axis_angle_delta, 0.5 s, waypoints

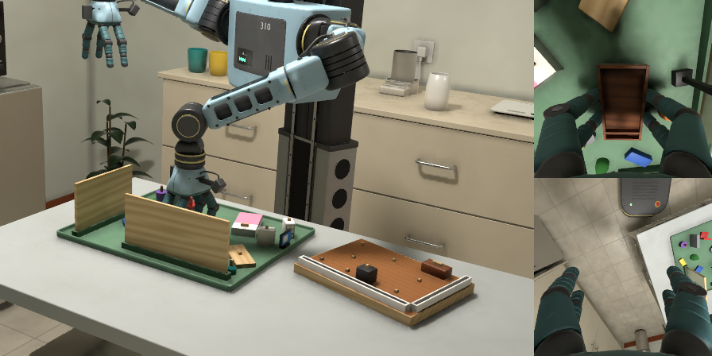R 432 -196 294, 0 0 -100, 0 100 0, 112, tips 19 -66 131, 19 66 131, -19 66 131, -19 -66 131. L 487 269 25, 0 0 -100, 98 19 0, 52, tips 19 34 130, 19 -35 131, -19 -35 131, -19 34 131. Base. Camera 1240 1401 577, -61 -73 -31, -78 63 6

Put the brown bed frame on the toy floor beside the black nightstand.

right position: 0.0 0.0 0.0
left position: -0.6 1.3 6.3; rotation: -0.03 -0.04 1.00 2.0; gripper: 3.7; thumb: 0.0 -1.1 -0.2; index: 0.0 1.9 -0.4; middle: 0.0 1.9 -0.4; ring: 0.0 -1.8 -0.4
base: 0.0 0.0 0.0
